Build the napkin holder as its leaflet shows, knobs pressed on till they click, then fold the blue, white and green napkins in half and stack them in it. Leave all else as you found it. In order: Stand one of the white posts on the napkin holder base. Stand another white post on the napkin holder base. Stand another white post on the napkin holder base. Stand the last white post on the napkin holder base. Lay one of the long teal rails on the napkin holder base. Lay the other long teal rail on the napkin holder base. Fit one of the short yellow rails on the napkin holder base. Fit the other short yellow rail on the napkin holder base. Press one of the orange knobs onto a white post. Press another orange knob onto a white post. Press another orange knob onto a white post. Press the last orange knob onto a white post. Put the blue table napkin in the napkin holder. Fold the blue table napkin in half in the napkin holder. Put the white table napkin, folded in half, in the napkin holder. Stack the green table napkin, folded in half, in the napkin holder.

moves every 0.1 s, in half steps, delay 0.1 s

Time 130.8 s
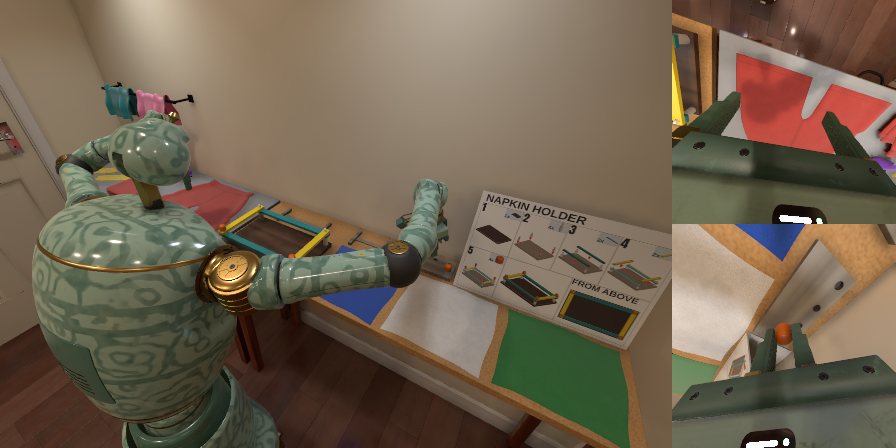C534 R569653435520598507468500595020e527602365 L354628499500600499411500546110e291600475

R411474524500476502500
R412482528498474502500
R412484532498474502500
R409486533500472502500
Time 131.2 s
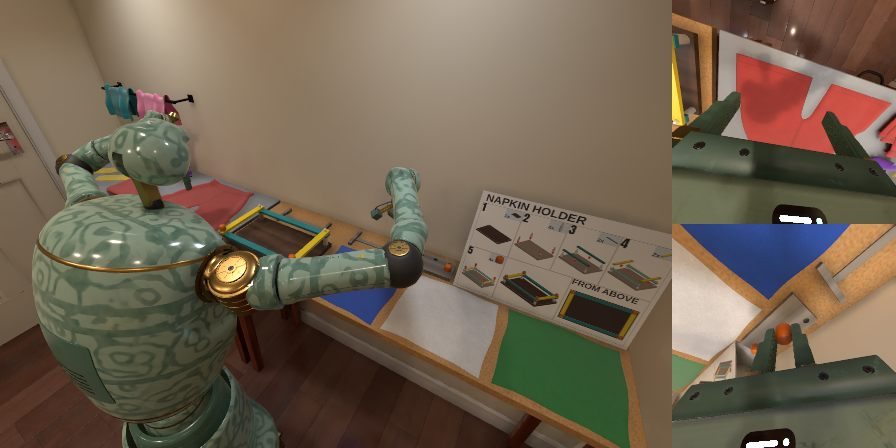C534 R549647440519598510452500588020e527600363 L354628499500600499411500546110e291600475

R409486533500472502500
R407488535500472502500e495484532
R407490537500472500500e492478533
R408490539500472500500e491482541
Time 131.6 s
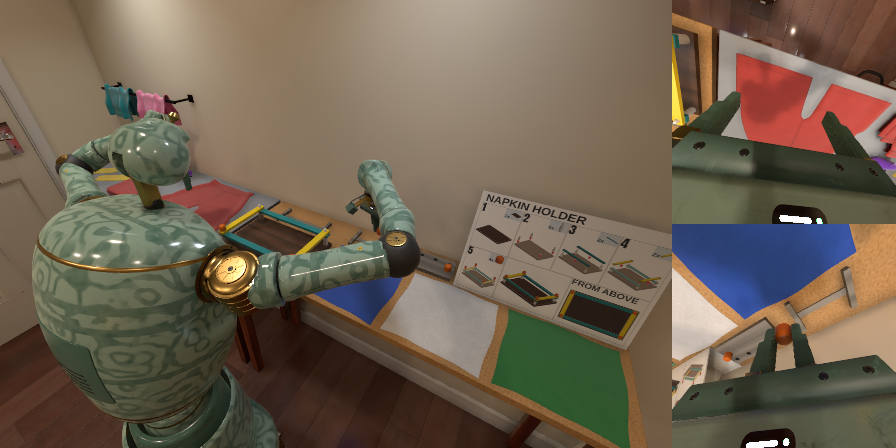C534 R529644448516598513435500576020e526597369 L354628499500600499411500546110e291600475

R408490539500472502500
R410494542500472502500
R410494542502472500500
R410496542502472500500
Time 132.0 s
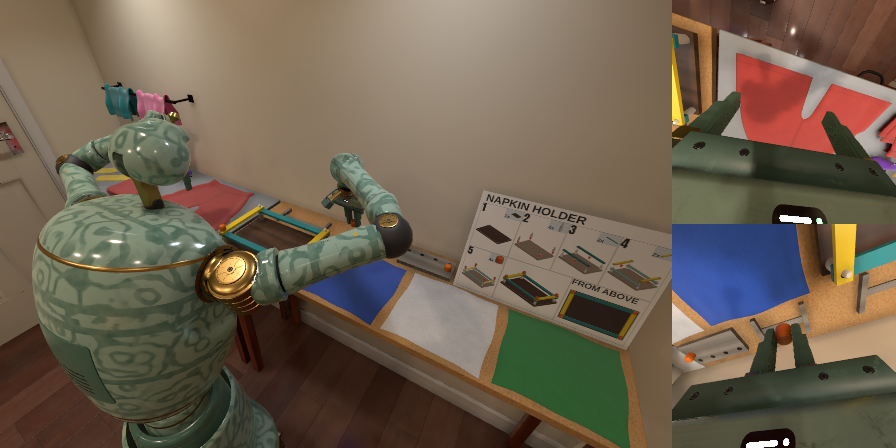C534 R509642457513598516420500560020e524594379 L354628499500600499411500546110e291600475

R412496542500472500500
R416498543500474500500
R415500545500476502500
R415500545500476502500
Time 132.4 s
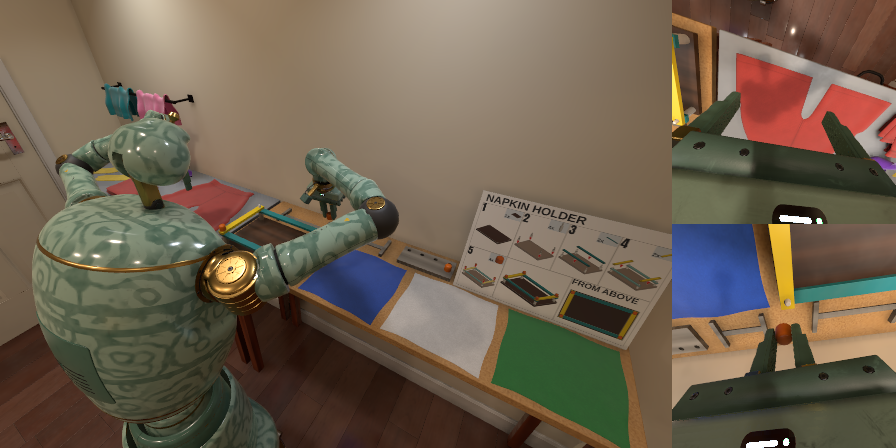C534 R490641467509598519409501542020e519592393 L354628499500600499411500546110e291600475

R413500544502474500500
R415500545502474500500
R417500545502476500500
R415500545502476500500
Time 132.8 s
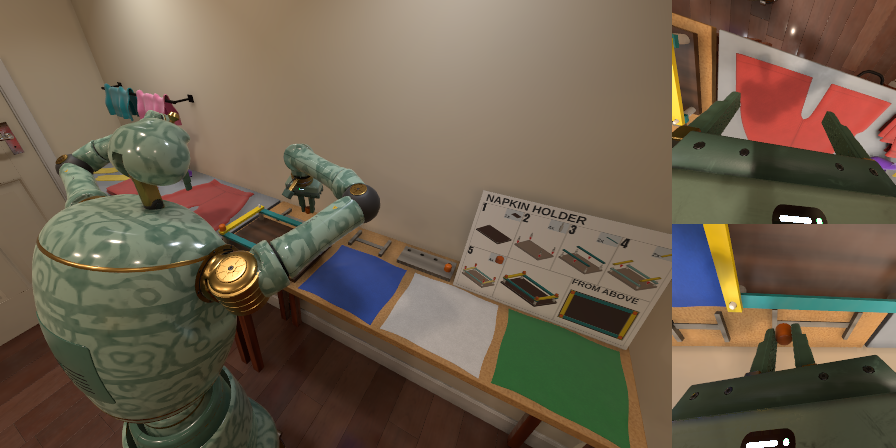C534 R471642477505598520403500523020e510591407 L354628499500600499411500546110e291600475

R415500545502476500500
R415502547502476500500
R417502547502474500500
R417502547502474500500
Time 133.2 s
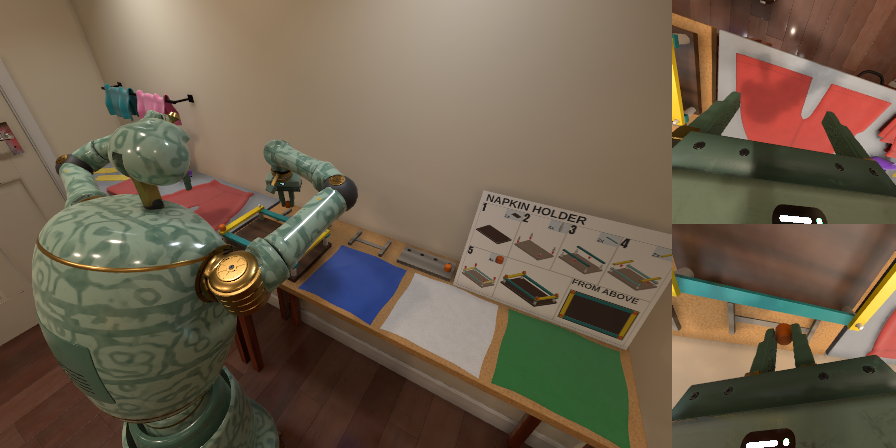C534 R452642487501598520400500505020e497592420 L354628499500600499411500546110e291600475

R417502547502476500500
R419504547502476500500
R423506546502478500500
R437506538502482500500
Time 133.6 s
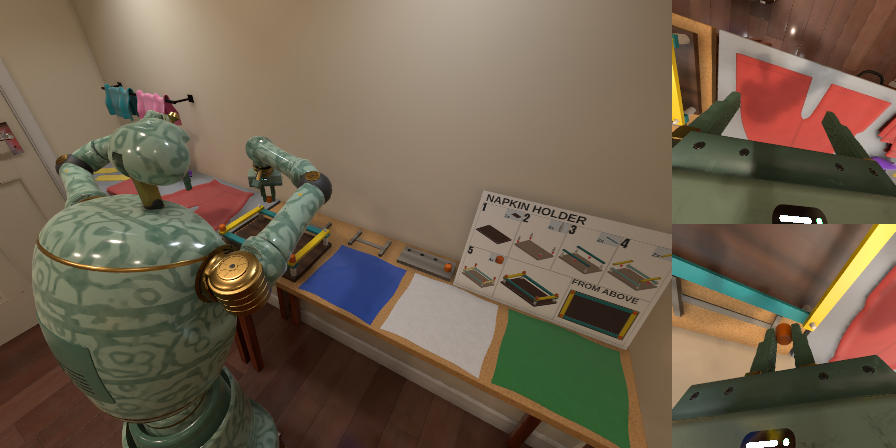C534 R433643498497598520401500486020e481595431 L354628499500600499411500546110e291600475

R455506527502488500500
R478502512502494500500
hold
hold
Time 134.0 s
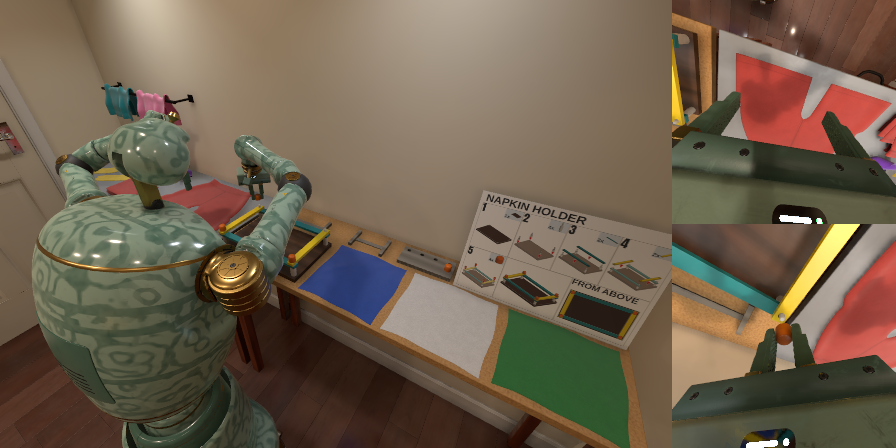C534 R423645504495598520403500476020e469598435 L354628499500600499411500546110e291600475

hold
R502510500
R504520501
R504522499
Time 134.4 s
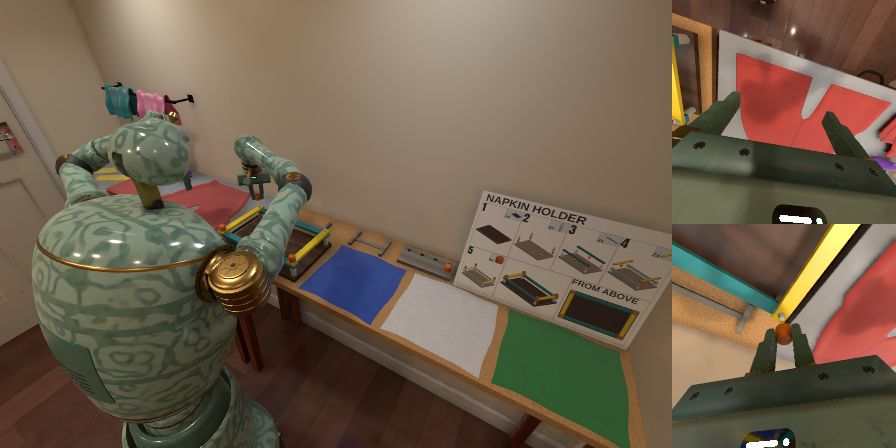C534 R423646504495598520403500476020e469598435 L354628499500600499411500546110e291600475

R502520498
R500516500
R498514500
R498512498
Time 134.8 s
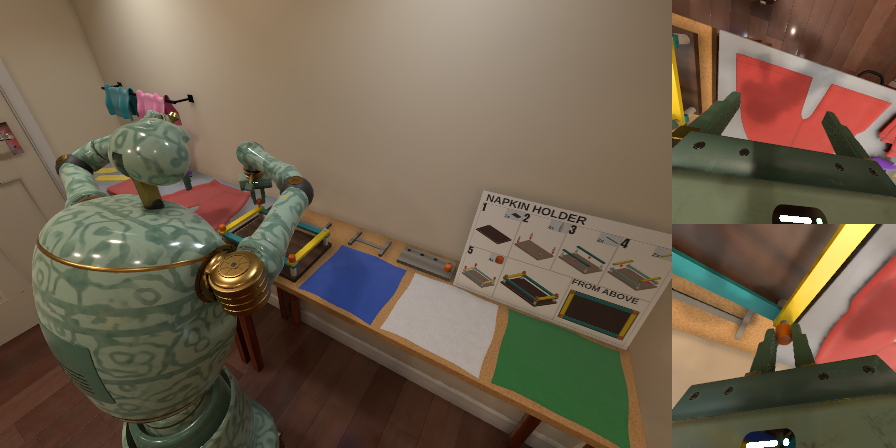C534 R424650504495598520403500476020e470601436 L354628499500600499411500546110e291600475

R500510498
R500510500
R500510500
R500510498
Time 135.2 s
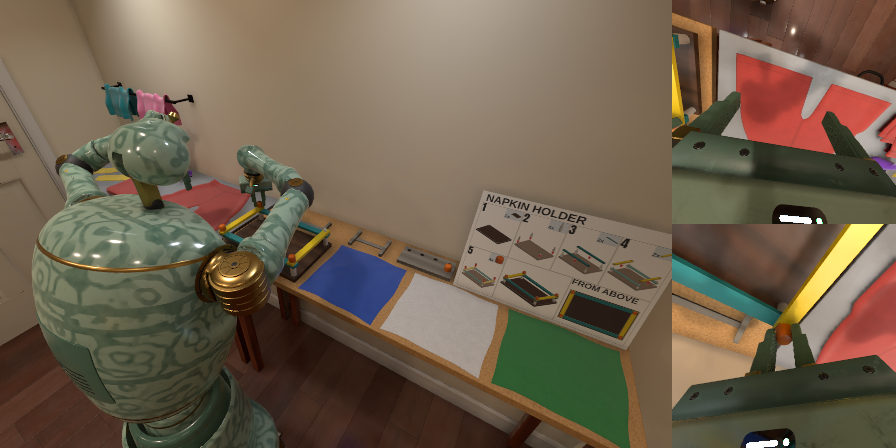C534 R423653504495598520403500476020e470603436 L354628499500600499411500546110e291600475

R502512498
hold
R502512500
hold
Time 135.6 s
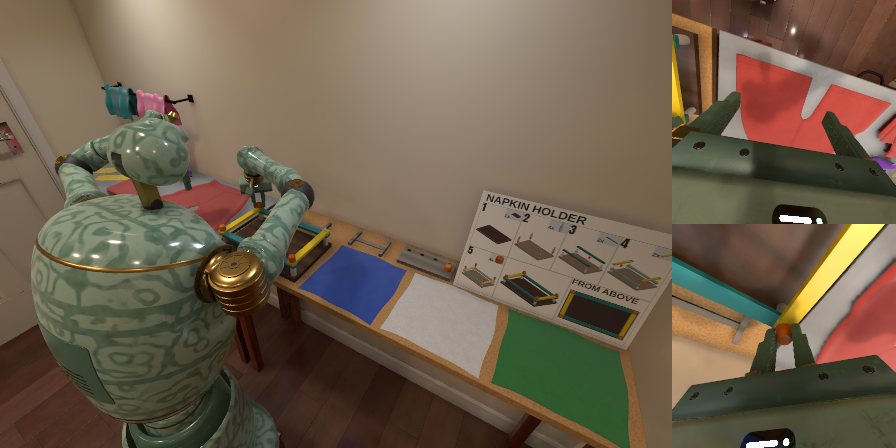C534 R423653504494598521403499476020e471603436 L354628499500600499411500546110e291600475

hold
R502506500
R502500500
R502496500
R502494498500500498500
hold
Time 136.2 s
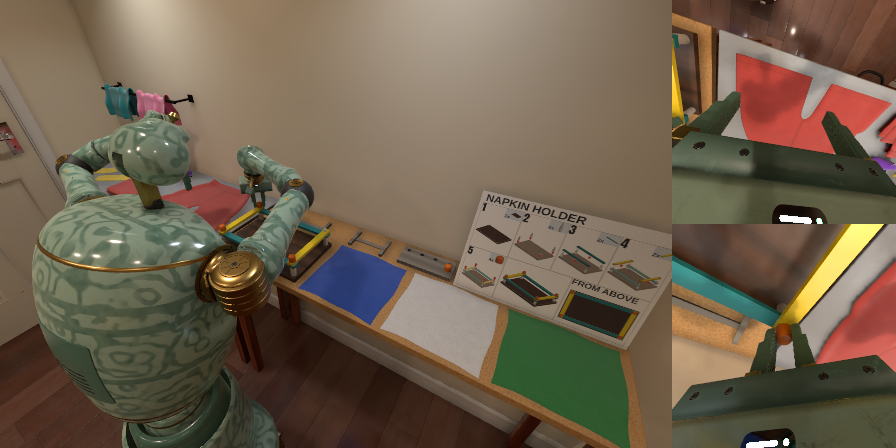C534 R423653504494598520403499476020e470603436 L354628499500600499411500546110e291600475

hold
hold
R500502500
R500508500
R502508498
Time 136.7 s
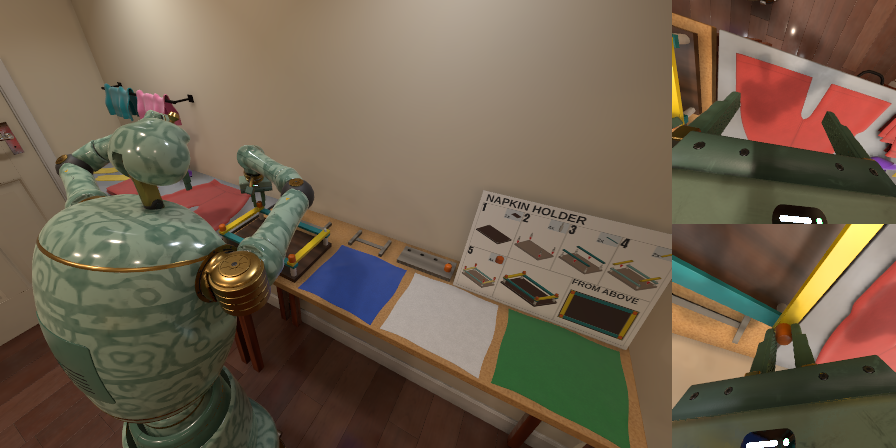C534 R423653504494598520403500476020e470603436 L354628499500600499411500546110e291600475

hold
hold
R502504500500500498515
R502502500
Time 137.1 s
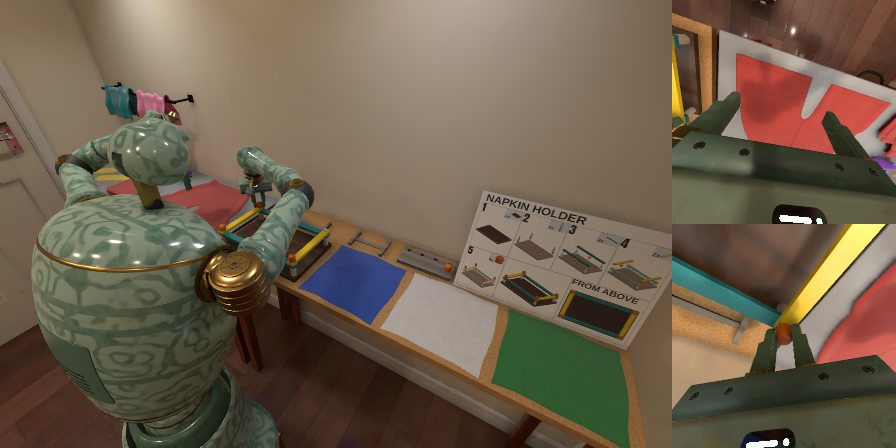C534 R423653504494598520403500476020e471603436 L354628499500600499411500546110e291600475

R500498498
R498492498
R498484498
R498472498
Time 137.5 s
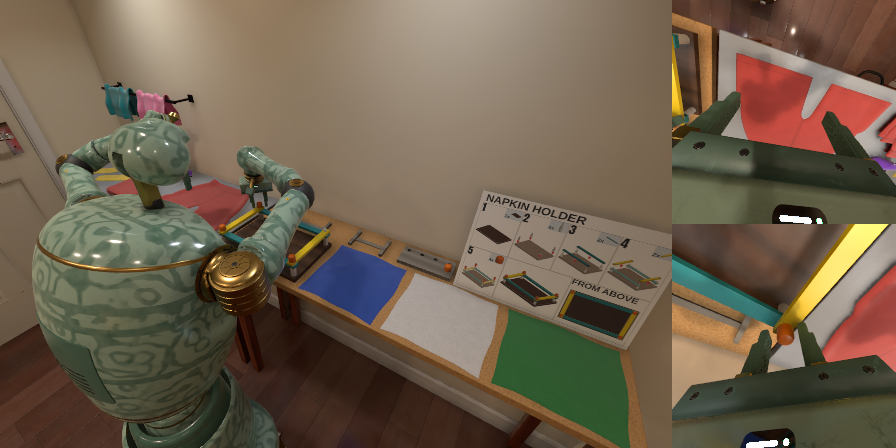C534 R424653504495598521403500476035e470603436 L354628499500600499411500546110e291600475

R502464490
R503462484
R502476488
hold
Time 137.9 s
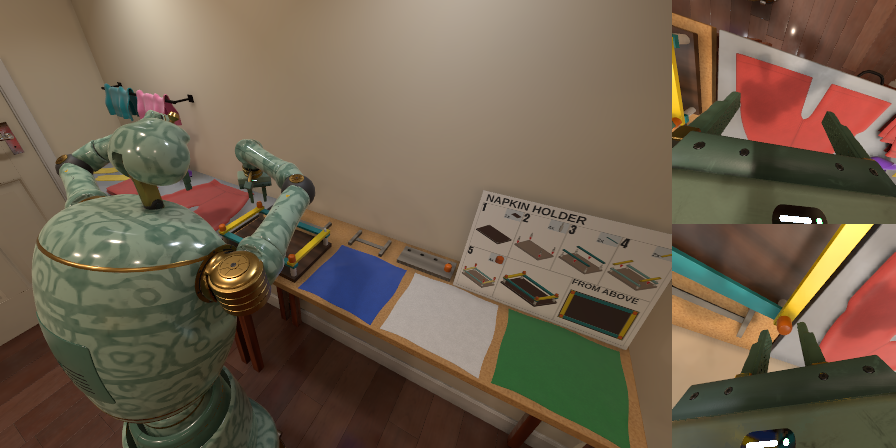C534 R424646502495598521403500476035e472599435 L354628499500600499411500546110e291600475

hold
hold
hold
R518496487500506500500
R541492474500514500500
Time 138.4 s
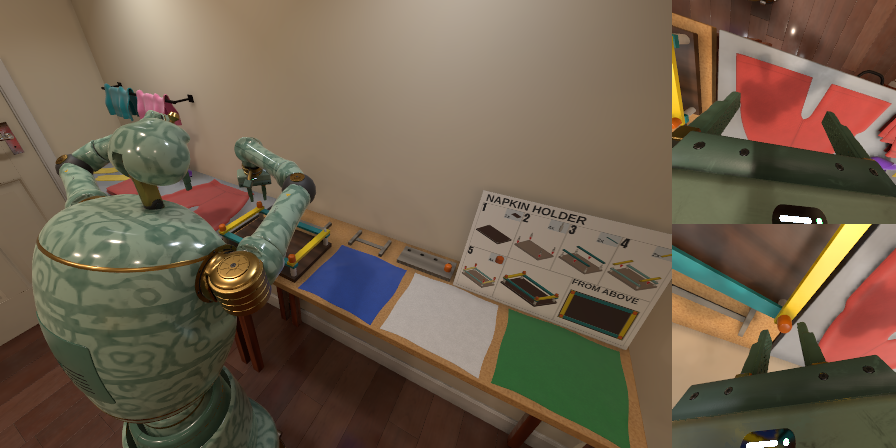C534 R424645502495598521403500476035e472598435 L354628499500600499411500546110e291600475

R563486462500524502500
R577484450502530502500
R582486447502532500500
R582490449500532500500
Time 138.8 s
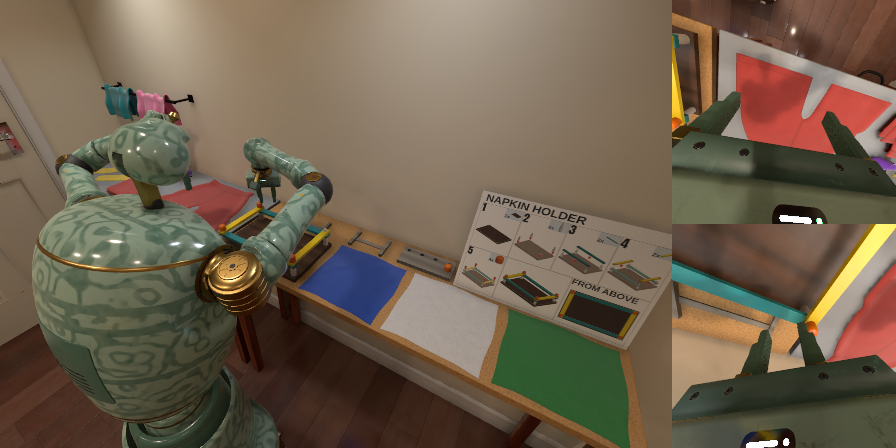C534 R437643494498597522400500492035e486595428 L354628499500600499411500546110e291600475

R579492452500534500500
R578494456500534498500
R578496458500534498500
R576496458500536500500
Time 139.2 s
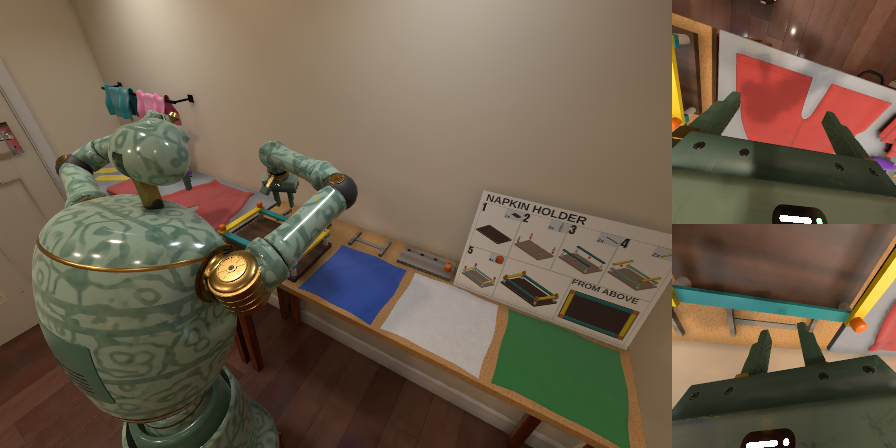C534 R454642484504597523401500517035e500590417 L354628499500600499411500546110e291600475

R576496460500536500500
R573496462500534498500
R573496462500534498500
R573496462502536498500
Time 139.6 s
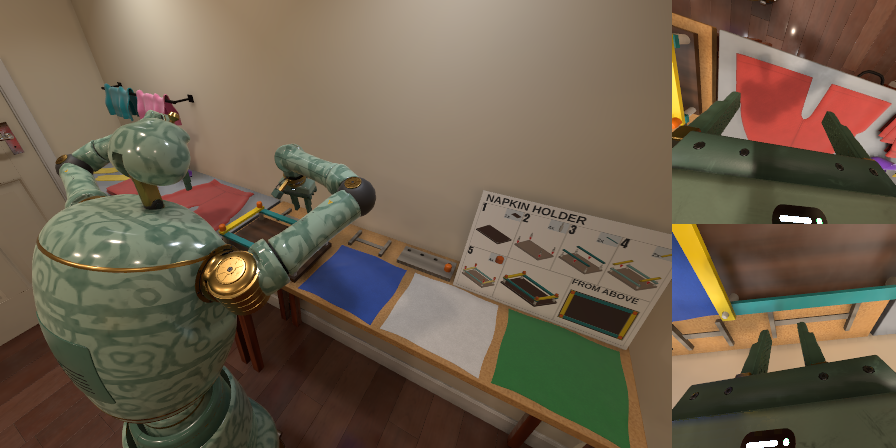C534 R471641475511597522410500543035e509587406 L354628499500600499411500546110e291600475

R573498462502536498500
R575498462500534498500
R577498462500534500500
R577498462500534500500
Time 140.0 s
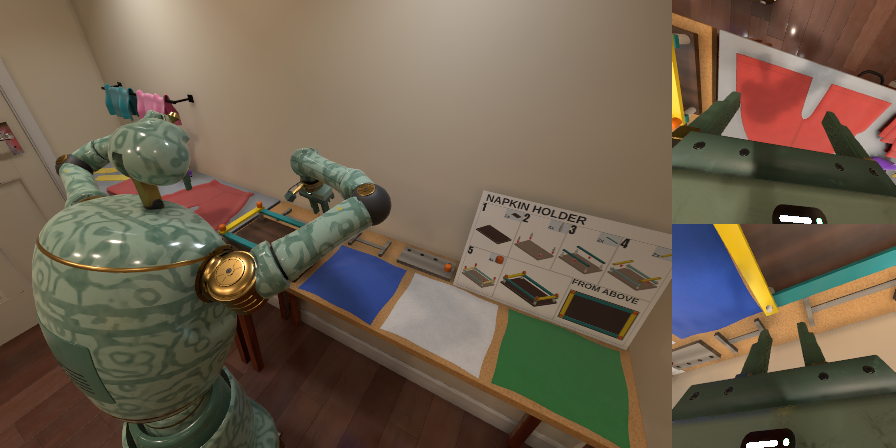C534 R488641467518596520424500565035e516586394 L354628499500600499411500546110e291600475

R578498460500534498500
R582498461501534496500
R586502460501534496500
R588504460500532498500
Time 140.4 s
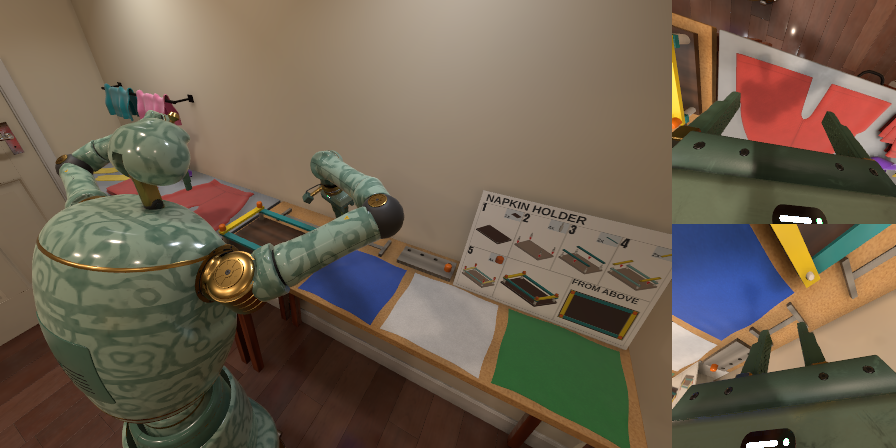C534 R505641458523596515444500583035e521587383 L354628499500600499411500546110e291600475

R592508461500532498500
R594510461501532496500
R593512463501532496500
R593514463501532496500
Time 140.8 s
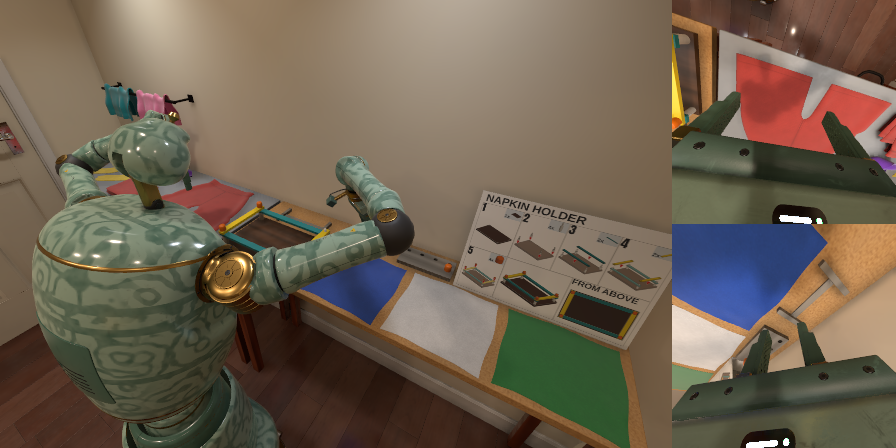C534 R526643450528596510466500594035e524590373 L354628499500600499411500546110e291600475

R595516463501532496500
R595516465501532496500
R595518467501532496500
R594520469501532496500
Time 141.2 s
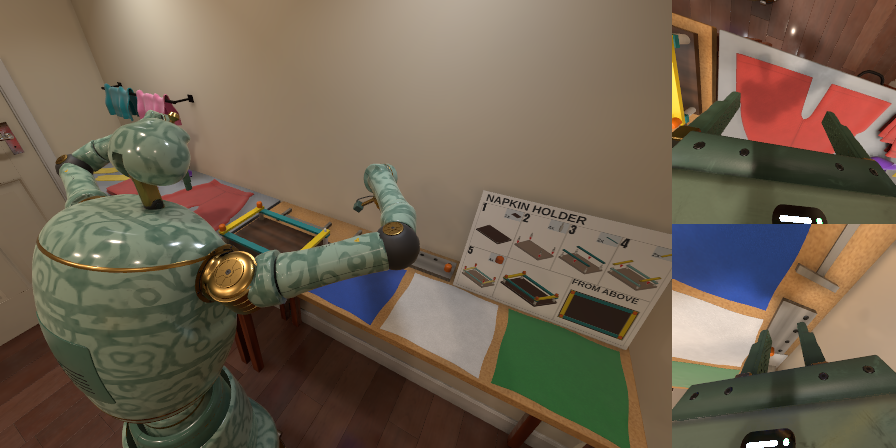C534 R547646442531595503490501600035e526594368 L354628499500600499411500546110e291600475

R592522469501532496500
R590524470501532496500
R587530476501530496500
R582534481500528498500
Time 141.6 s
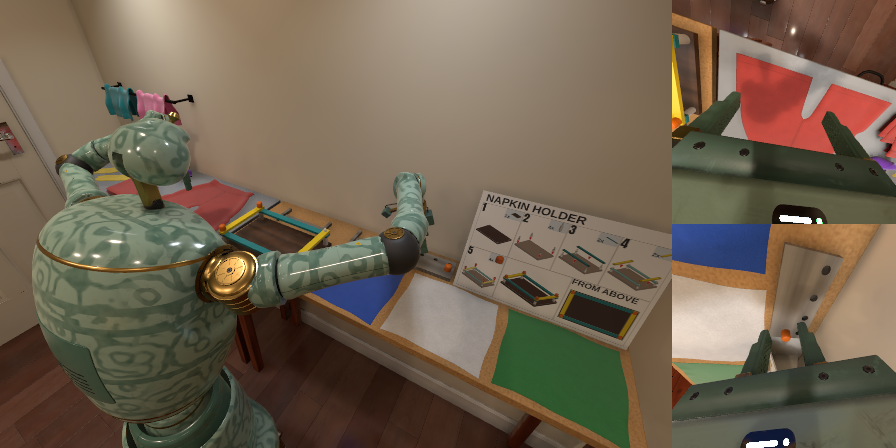C534 R567652435533594494515501599035e526597369 L354628499500600499411500546110e291600475

R565532487500520498500
R544524491502512498500
R523512496502506498500
R506502501500502498500
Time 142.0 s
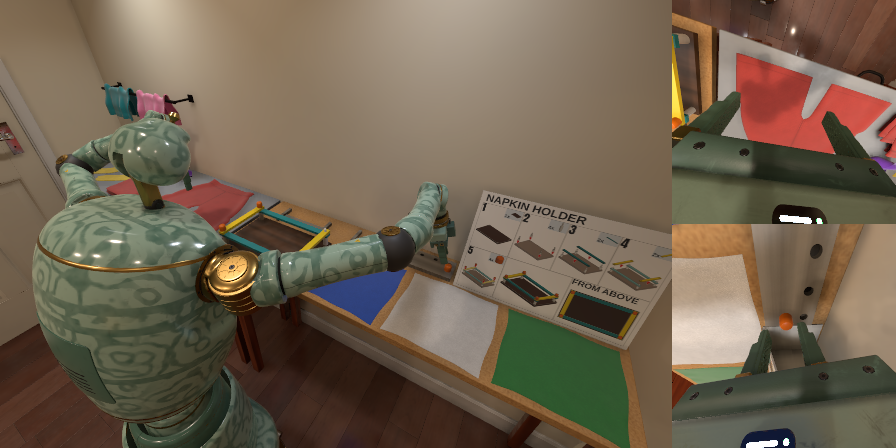C534 R582659431532594489532501595035e526601376 L354628499500600499411500546110e291600475

hold
hold
hold
hold
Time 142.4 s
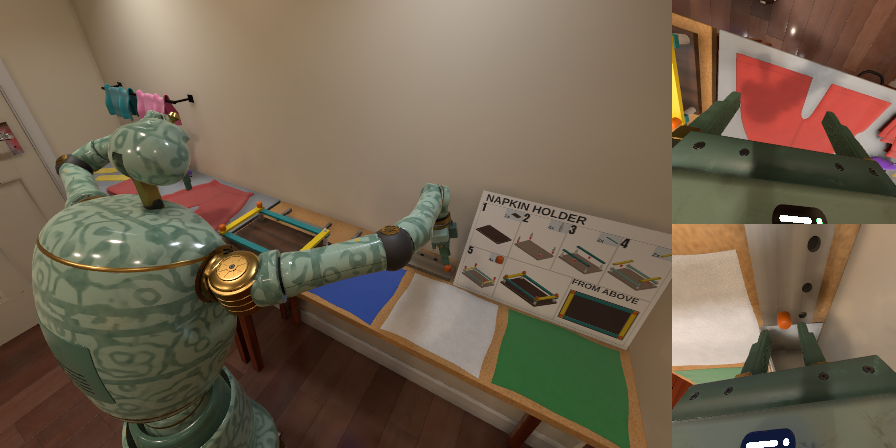C534 R583659431532594489533500595035e526602377 L354628499500600499411500546110e291600475

R504510501500500500497
R508522499
R511528498
R511530498
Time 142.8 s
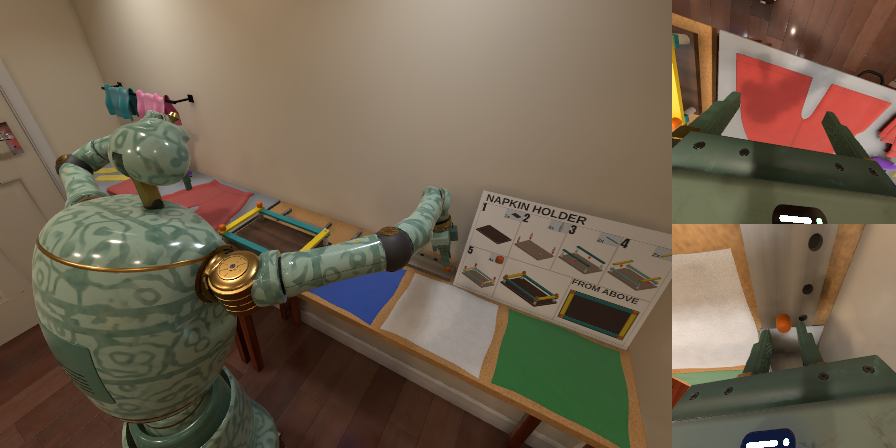C534 R584662431532594488533501595032e526603378 L354628499500600499411500546110e291600475

R509528497
R507524497
R505512497
hold
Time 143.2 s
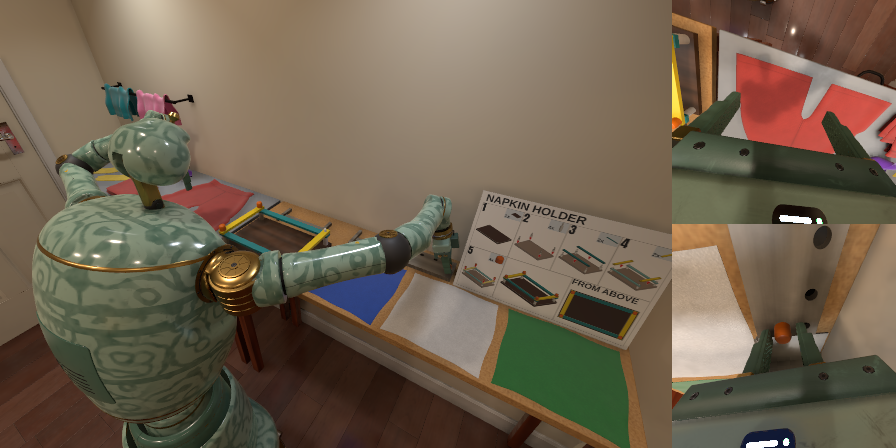C534 R586669430532594488532501595032e525606379 L354628499500600499411500546110e291600475

hold
R498500500502500500467
hold
hold
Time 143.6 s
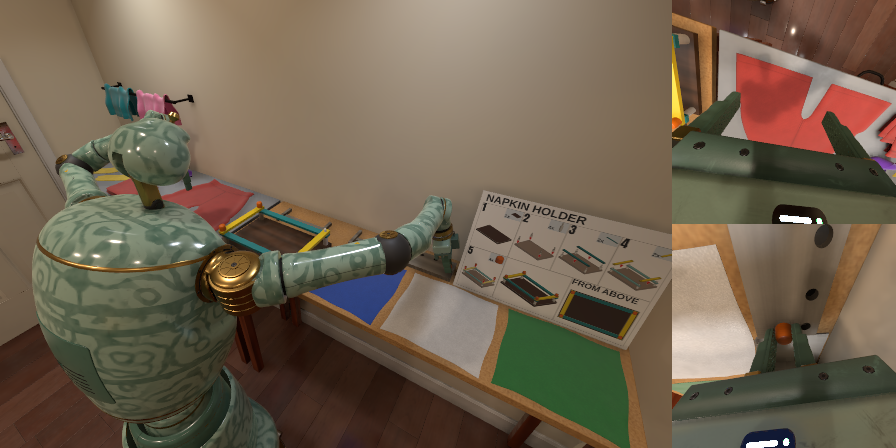C534 R586669430532594489532500595021e526606379 L354628499500600499411500546110e291600475

R500498500
hold
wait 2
R494478499
R488454502
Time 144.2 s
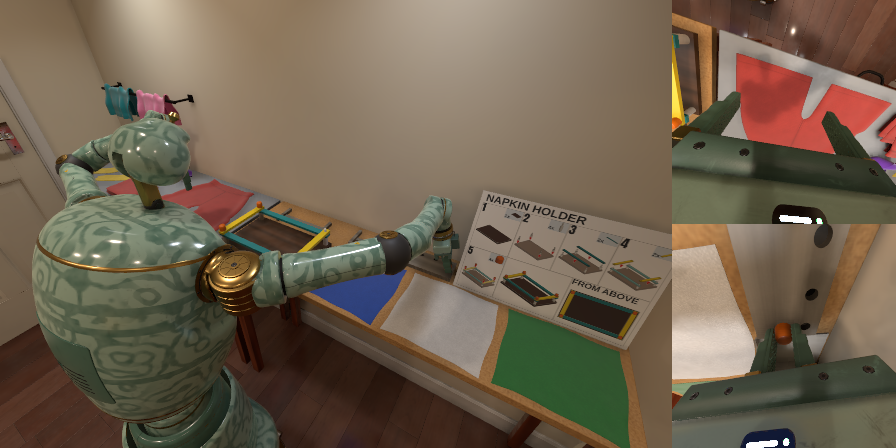C534 R586668430532594489532500595020e526606379 L354628499500600499411500546110e291600475

R470442507498494500500e499468482
R450442510498486500500e503464472
R429446514500482500500e503470460
R414456518500480502500e501474468
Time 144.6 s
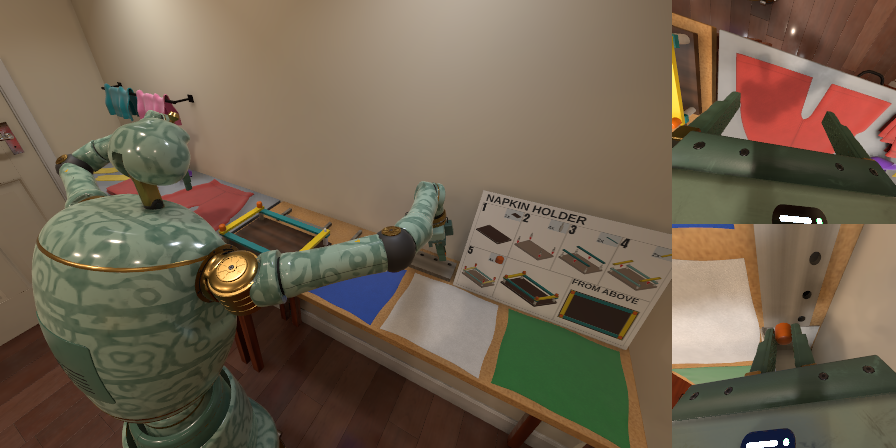C534 R578656433534594491526500597020e526600374 L354628499500600499411500546110e291600475

R410468519498478502500
R411476522498474502500
R415482524500470502500
R417484525500468502500
